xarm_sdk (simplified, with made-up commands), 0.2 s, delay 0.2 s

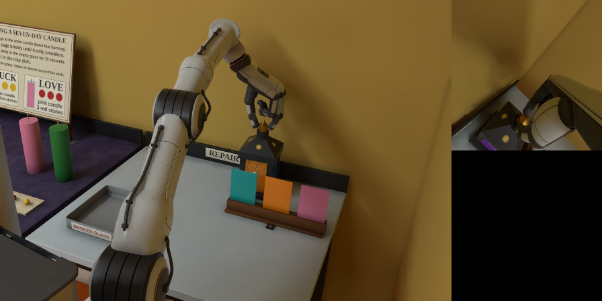R 790 102 1097, 0 0 -100, 37 -93 0, 13, tips 22 42 177, 22 91 179, 9 62 105, -14 58 94, -30 56 84. Base. Camera -410 -451 1667, 77 44 -45, 51 -86 4
arm.set_servo_cartesian([790.4, 101.7, 1096.6, -179.8, 0.1, 21.7])
arm.set_gripper_position(80)
arm.move_thumb(21.7, 42.2, 176.9)
arm.move_index(21.6, 91.0, 178.5)
arm.move_middle(9.2, 61.7, 105.1)
arm.move_ring(-13.8, 57.5, 93.9)
arm.move_little(-30.3, 55.5, 84.4)
base.move(0.0, 0.0, 0.0)

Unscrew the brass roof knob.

arm.set_servo_cartesian([791.0, 102.1, 1095.7, -179.8, 0.2, 22.2])
arm.set_gripper_position(0)
arm.move_thumb(22.7, 54.9, 173.0)
arm.move_index(24.0, 76.4, 174.7)
arm.move_middle(9.2, 61.7, 100.1)
arm.move_ring(-13.8, 57.5, 89.9)
arm.move_little(-29.3, 55.5, 80.4)
base.move(0.0, -0.1, 0.0)
